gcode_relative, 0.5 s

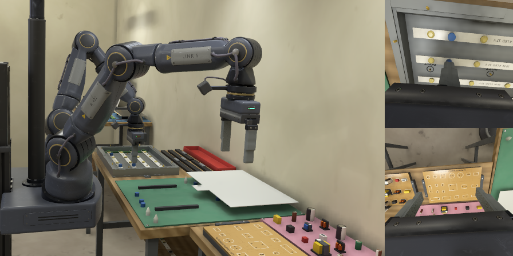R 387 -618 258, 0 0 -100, 0 100 0, 110. L 358 242 38, 0 0 -100, 1 100 0, 0. Base. Camera -70 -1522 465, 35 92 -15, 94 -35 6

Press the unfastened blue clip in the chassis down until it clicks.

T2 G91 G1 X-0.3 Y-0.4 Z-5.9
